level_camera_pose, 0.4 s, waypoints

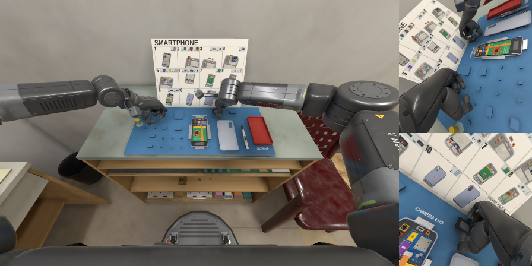R 88 478 496, 0 100 2, 3 -2 100, 24, tips 16 20 107, 16 74 107, 7 43 74, -9 41 66, -21 39 59. L -179 442 405, 0 100 0, -71 0 -71, 6, tips 18 -32 106, 18 -63 108, 6 -43 74, -10 -40 66, -22 -39 60. Base. Head 0 50. Camera 495, 0 79 61, 100 0 0
R522619374500600502503498600024t500500500i500500500m500500500r500500500l500500500 L455611351500600500429500429006t500500500i500500500m500500500r500500500l500500500 B500500500 E500500

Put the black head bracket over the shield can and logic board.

R522620374500600502503498600019t500504499i501496500 E499499
